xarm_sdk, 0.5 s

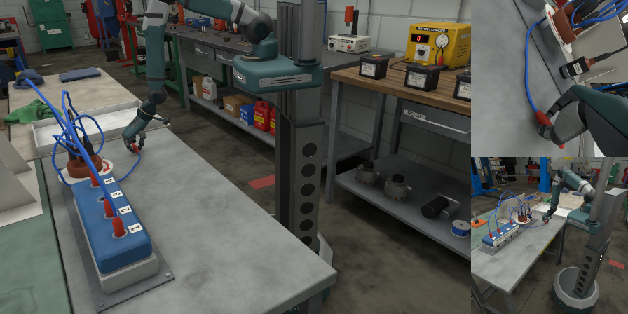R 561 -23 838, 7 -32 -94, 92 39 -6, 5, tips 16 32 124, 16 59 125, 6 44 67. Base. Camera 415 1296 1414, -17 -88 -45, -98 21 -5
arm.set_servo_cartesian([561.1, -23.0, 837.6, -176.2, 18.9, 114.3])
arm.set_gripper_position(41)
arm.move_thumb(16.0, 32.2, 123.8)
arm.move_index(16.1, 59.3, 124.8)
arm.move_middle(6.0, 44.3, 67.0)
base.move(0.0, 0.0, 0.0)

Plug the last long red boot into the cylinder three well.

arm.set_servo_cartesian([560.5, -21.2, 836.3, -174.3, 32.7, 130.8])
arm.set_gripper_position(0)
arm.move_thumb(16.5, 44.6, 120.1)
arm.move_index(17.9, 47.4, 120.8)
arm.move_middle(6.0, 44.4, 63.5)
